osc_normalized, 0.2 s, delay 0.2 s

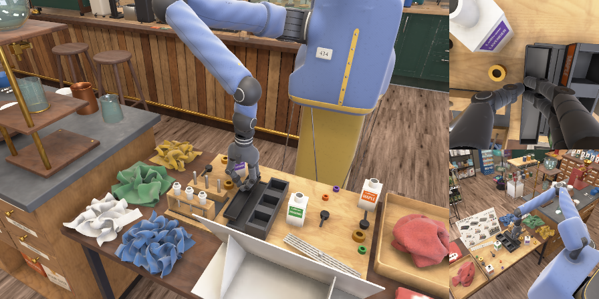R 683 -180 66, 0 -1 -100, -3 100 -1, 0, tips 0 -10 176, 15 8 177, -15 8 177. Base. Camera 1486 165 803, -74 -38 -56, -45 89 -1

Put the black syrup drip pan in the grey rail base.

[0.016, 0.048, -0.027, -0.049, -0.012, -0.015, 1.00, 0.000, 0.000, 0.000, 0.000, 0.000, 0.000, 0.000, 0.000, 0.000, 0.000, 0.000, 0.000]
